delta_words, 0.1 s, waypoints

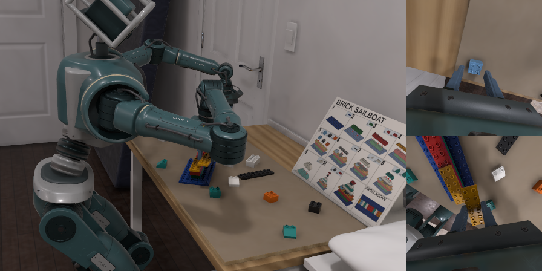R 38 538 1342, -1 100 0, 97 1 -25, 31. L 113 590 1892, 1 100 0, -89 1 -46, 46. Base. Camera 650, 2 33 94, 100 -5 0

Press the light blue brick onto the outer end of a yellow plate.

R left 6 down 2 away 56 ccw 2 close 10 L up 1 tipaway 0 B500500500
